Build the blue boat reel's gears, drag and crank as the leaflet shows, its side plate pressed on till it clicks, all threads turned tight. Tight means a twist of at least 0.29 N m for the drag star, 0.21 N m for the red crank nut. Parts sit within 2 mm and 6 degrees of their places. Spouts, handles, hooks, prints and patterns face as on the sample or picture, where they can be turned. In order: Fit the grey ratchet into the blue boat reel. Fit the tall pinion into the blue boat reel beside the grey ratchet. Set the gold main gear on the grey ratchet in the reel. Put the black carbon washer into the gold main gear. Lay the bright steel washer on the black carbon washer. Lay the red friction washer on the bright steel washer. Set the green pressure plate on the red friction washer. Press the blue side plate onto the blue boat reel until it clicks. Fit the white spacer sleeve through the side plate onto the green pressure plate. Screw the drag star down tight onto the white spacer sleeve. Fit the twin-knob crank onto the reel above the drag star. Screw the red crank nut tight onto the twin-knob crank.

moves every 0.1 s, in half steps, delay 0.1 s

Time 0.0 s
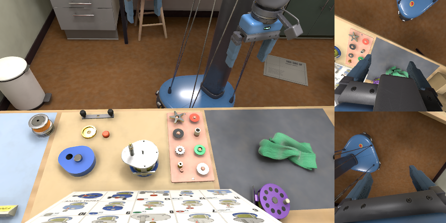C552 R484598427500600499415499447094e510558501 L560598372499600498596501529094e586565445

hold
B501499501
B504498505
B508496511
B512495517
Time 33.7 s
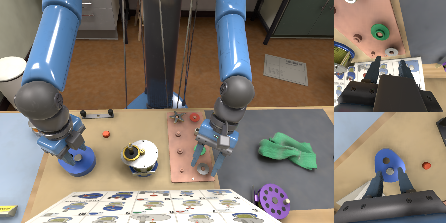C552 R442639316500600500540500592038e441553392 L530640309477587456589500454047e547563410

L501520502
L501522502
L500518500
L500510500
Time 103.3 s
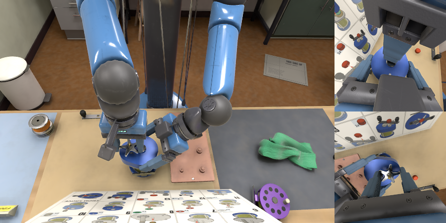C552 R480625316500600500403500525049e455551390 L486633316423562483478500598085e543560396

R501500502500610500500
R501500502500614500500
R501500502500614500500
R501500502500614500500
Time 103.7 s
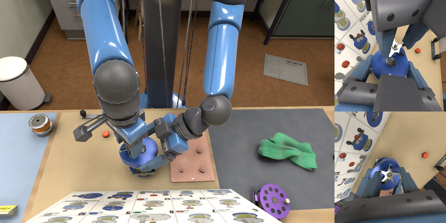C552 R480625316500600500455500589049e455551391 L486633316423562483478500598085e543560396

R503500501500616500500
R503500501500616500500
R503500501500614500500
R502500499500614500500
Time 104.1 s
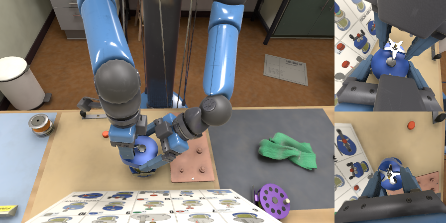C552 R481625316500600500529500596049e456551391 L486633316423562483478500598085e543560396

R502500499500614500500
R502500499500616500500
R502500499500616500500
R501500497500616500500
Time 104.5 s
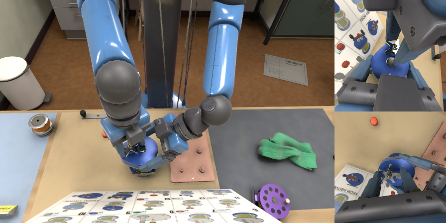C552 R481625316500600500592500539049e456550390 L486633316423562483478500598085e543560396

R501500497500614500500
R499500498501614502500
R499500498501614502500
R499500498500616500500
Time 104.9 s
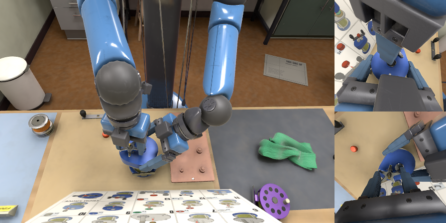C552 R481625315500600500590500455049e456550390 L486633316423562483478500598085e543560396

R499500498500616500500
R497500499501614502500
R497500499501616502500
R497500499501616502500
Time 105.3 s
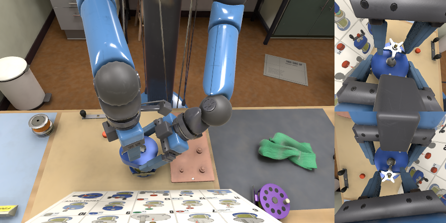C552 R481625315501600500523500403049e456550389 L486633316423562483478500598085e543560396

R497500499501616502500
R498500501500610500500
R498500501500584500500
R500500500500488500500 L500500500500500500500
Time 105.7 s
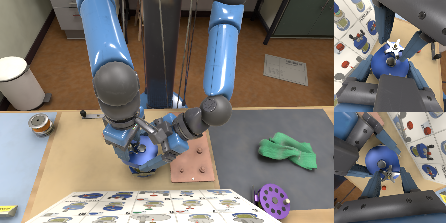C552 R480625315500600500450500413049e456550390 L486633316423562483479500598085e543560396

R500500500500458500500
hold
R500500500500498500490
hold
R500500500500502500500
R500500500500526500500
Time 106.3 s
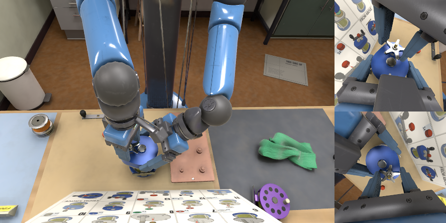C552 R480625315500600500466500406049e456550389 L486633316423562483478500598085e543560396

R498500501500556500500
R498500501500574500500
R498500501500574500500
R498500501500550500500
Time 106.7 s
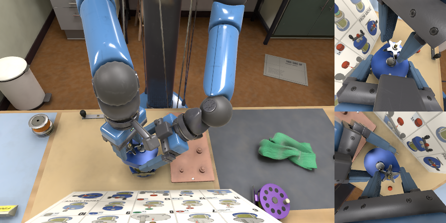C552 R480625315501600500432500427049e455550390 L486633316423562484480500598085e543560395

hold
hold
R500500500500504500512
hold
hold
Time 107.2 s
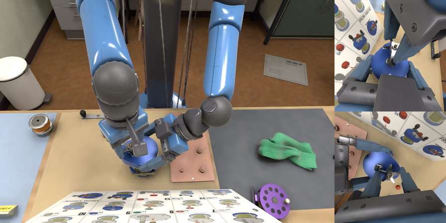C552 R480625315501600500422500437049e455550390 L486633316423562484480500598085e543559395

hold
hold
hold
R500498500
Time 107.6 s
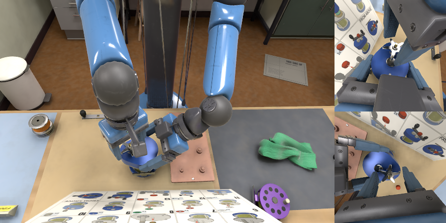C552 R480625315501600500422500438061e455550390 L486633316423562483479500598085e543560396

R497486502
R491474508497500499474
R469474530492502495500
R444480553487506491500
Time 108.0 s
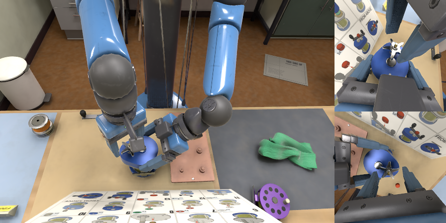C552 R475620320503600496421500439043e453554396 L486633316423562483479500598085e543560396

R429488567484508489500
R426494569482508490500
R426498569482506490500
R426500569481506489500
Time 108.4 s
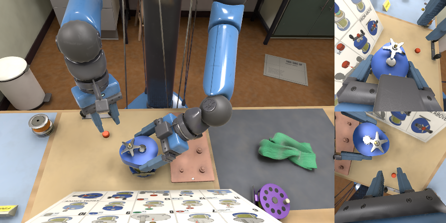C552 R461619333509598484418498443035e443563421 L486633316423562483479500598085e543560396

R426504569481506489500
R426510569482508488500
R429524567482508488500
R434538564484506489500
